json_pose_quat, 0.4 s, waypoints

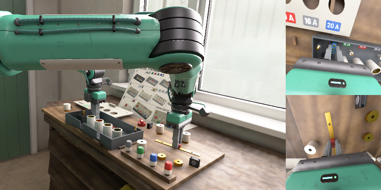R 660 -355 815, 0 0 -100, -98 -19 0, 13. L 568 39 824, 7 0 -100, 0 -100 0, 13. Base. Camera 40 -778 1145, 69 69 -21, 71 -70 8
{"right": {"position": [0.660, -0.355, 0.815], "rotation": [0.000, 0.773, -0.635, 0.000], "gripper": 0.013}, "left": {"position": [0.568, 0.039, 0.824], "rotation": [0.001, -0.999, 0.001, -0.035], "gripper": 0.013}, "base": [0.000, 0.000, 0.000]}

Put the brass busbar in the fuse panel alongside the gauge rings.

{"right": {"position": [0.660, -0.355, 0.814], "rotation": [-0.002, 0.771, -0.637, -0.001], "gripper": 0.000}, "left": {"position": [0.567, 0.039, 0.812], "rotation": [0.001, -1.000, 0.002, -0.030], "gripper": 0.000}}
